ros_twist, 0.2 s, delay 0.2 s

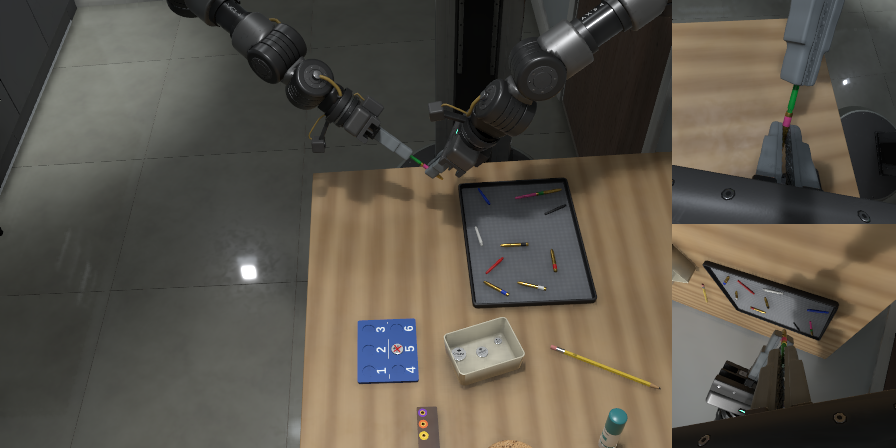R 534 -89 148, 14 81 -57, -81 -24 -54, 4. L 544 -33 121, -10 -57 -82, -98 17 0, 6. Camera 1509 87 1106, -62 -21 -75, -20 97 -10

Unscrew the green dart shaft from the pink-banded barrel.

right_twist: {linear: {x: -0.004, y: 0.002, z: 0.002}, angular: {x: 0.01, y: -0.01, z: 0.02}}
right_gripper: {position: 0.019}
left_twist: {linear: {x: 0.000, y: 0.000, z: 0.000}, angular: {x: 0.00, y: 0.00, z: 0.00}}
left_gripper: {position: 0.000}
